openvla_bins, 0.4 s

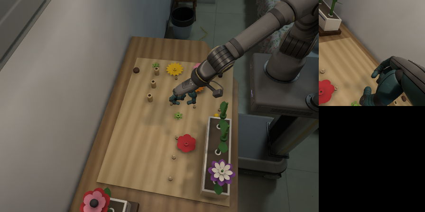R 84 -6 794, 6 62 78, -100 2 7, 14, tips 14 21 90, 14 57 92, 5 36 62. Base. Camera 878, -7 -53 -85

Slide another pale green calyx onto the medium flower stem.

124 134 199 144 135 135 43 128 129 128 128 129 128 129 128 128 128 128 128
